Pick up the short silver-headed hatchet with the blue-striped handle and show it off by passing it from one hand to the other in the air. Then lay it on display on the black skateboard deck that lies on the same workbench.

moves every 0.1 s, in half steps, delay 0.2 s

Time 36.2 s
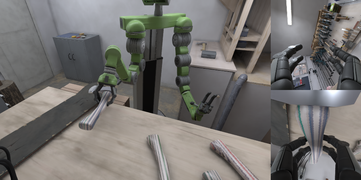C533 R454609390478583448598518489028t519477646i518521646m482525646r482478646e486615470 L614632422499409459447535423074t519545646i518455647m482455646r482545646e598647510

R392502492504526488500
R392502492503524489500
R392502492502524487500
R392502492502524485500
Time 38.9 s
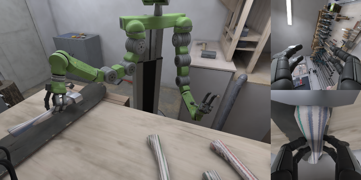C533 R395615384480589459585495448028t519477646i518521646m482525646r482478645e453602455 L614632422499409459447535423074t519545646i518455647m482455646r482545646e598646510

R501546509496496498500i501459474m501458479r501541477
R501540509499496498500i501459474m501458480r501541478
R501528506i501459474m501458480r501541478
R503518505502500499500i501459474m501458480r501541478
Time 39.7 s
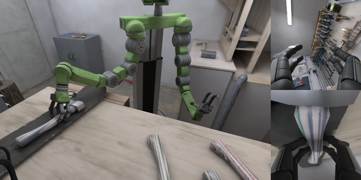C533 R395630385484587454587490451028t519477646i518521646m482525646r482478645e455613460 L614632422499409459447535423074t519545646i518455647m482455646r482545646e598646510

Ri501459474m501458480r501541478
Ri501459474m501458480r501541478
R501502502500500500500t500524490i501465481m501465486r501534484
Rt500510497i500485495m500486497r500514496
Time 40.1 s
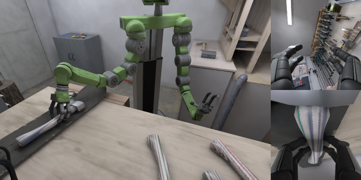C533 R395630385484587454587490451028t518477646i518521646m482525646r482478645e455613460 L614632422499409459447535423074t519545646i518455647m482455646r482545646e598646510

Rt500499500i500500501m500500501r500500501
Rt500499500i500501500m500501500r500499500 L501500502
R499502503t500498500i500500499r500498500
Rt500497500i500500499m500500499r500498499
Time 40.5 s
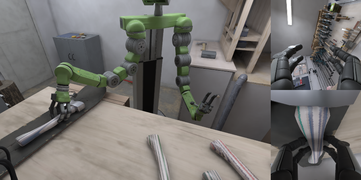C533 R395630385483586453587490451030t518477646i518523647m482527647r482477646e455613461 L614632422499409459447535423074t519545646i518455647m482455646r482545646e598646510

Rt500494500i500504499m500503499r500495500
Rt500490501i500509499m500506500r500492500
Rt501489501i500509499m500506500r500493501
Rt501489502i500505500m500503501
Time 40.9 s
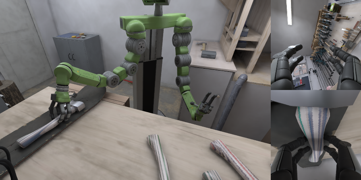C533 R395630385483587454587491451036t518475645i518527647m482530646r482474646e455613460 L614632422499409459447535423074t519545646i518455647m482455646r482545646e599646509

Rt501490501i500502500r500496500
R500498504t500485500i500506500m500505500r500492500
R501494509t500479499i500511500m500511500r500487500
R504480514t500482499m500510500
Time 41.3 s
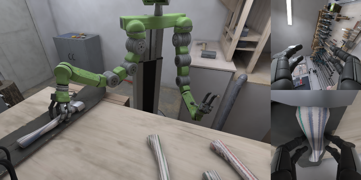C533 R395630385483587454587491451052t519466646i518534646m482535647r482467646e455613460 L614632422499409459447535423074t519545646i518455647m482455646r482545646e599646509

R508464521t500493500m500506500
R512444530t500505501 L502498503
R514432538t500508501
R515426540t500507500
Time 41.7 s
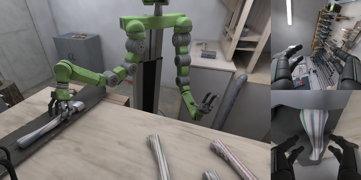C533 R396626387484587454587490451083t519445646i518544646m482545647r482456647e455612461 L614632422499409459447535423074t519545646i518455647m482455646r482545646e599646509

R515426540
R511440533t500502500
R507458524
R505478511
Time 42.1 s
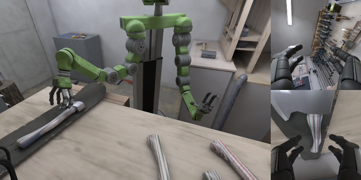C533 R399612395483587453587490451075t519454646i518545646m482545647r482455646e454606463 L614632422499409459447535423074t519545646i518455647m482455646r482545646e599646509

hold
hold
R502498503
hold
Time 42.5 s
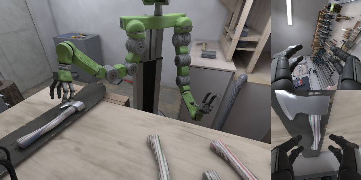C533 R400606398484587454587490451074t519455646i518545646m482545647r482455646e454603464 L614632422499409459447535423074t519545646i518455647m482455646r482545646e599646509

hold
hold
hold
hold
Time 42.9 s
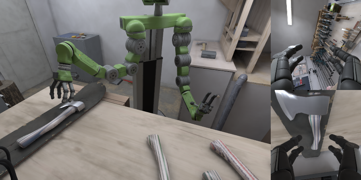C533 R400606398484587454587490451074t519455646i518545646m482545647r482455646e454603464 L614632422499409459447535423074t519545646i518455647m482455646r482545646e599646509

hold
hold
hold
hold
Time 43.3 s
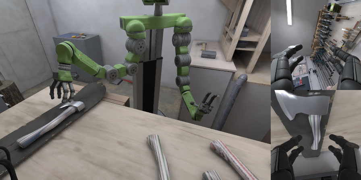C533 R400606398484587454587490451074t519455646i518545646m482545647r482455646e454603464 L614632422499409459447535423074t519545646i518455647m482455646r482545646e599646509

hold
hold
hold
hold
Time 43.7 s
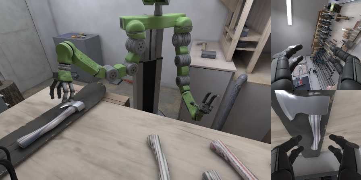C533 R400606398484587454587490451074t519455646i518545646m482545647r482455646e454603464 L614632422499409459447535423074t519545646i518455647m482455646r482545646e599646509

done
